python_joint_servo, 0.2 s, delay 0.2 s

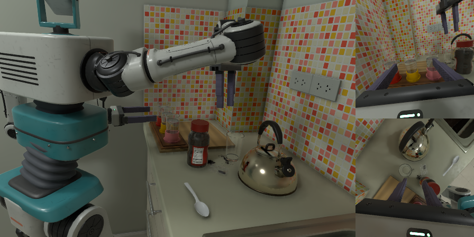R joints 132 65 -119 99 -76 105 136, 408 -415 228, -9 -13 -99, -96 29 5, 54. L joints 5 24 -59 126 141 28 53, 403 -87 129, 74 -67 0, -67 -74 -1, 120. Torso joints 386. Base. Camera -403 -654 437, 84 45 -32, 48 -87 5
right.servo_j([2.306, 1.139, -2.083, 1.723, -1.327, 1.835, 2.375])
right.gripper.move(0.054)
left.servo_j([0.089, 0.417, -1.027, 2.191, 2.460, 0.491, 0.918])
left.gripper.move(0.120)
torso.move(0.386)
base.move(0.000, 0.000, 0.000)

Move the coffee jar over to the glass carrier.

right.servo_j([2.261, 1.085, -2.044, 1.768, -1.290, 1.776, 2.338])
left.servo_j([0.090, 0.419, -1.027, 2.191, 2.461, 0.492, 0.918])
